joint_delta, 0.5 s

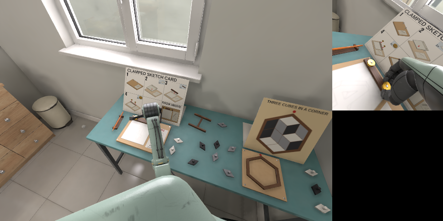R joints -81 22 101 -4 -87 6, 167 614 799, -1 0 -100, 27 96 0, 21, tips 20 36 148, 31 76 150, 9 78 150, -13 51 67. Torso joints 521. Base. Head 68 48. Camera 59 74 1500, 25 62 -74, 93 -37 0

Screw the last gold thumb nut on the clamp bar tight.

R403553412211378953484t499513497i499494499m499492497r500500500 B500500500
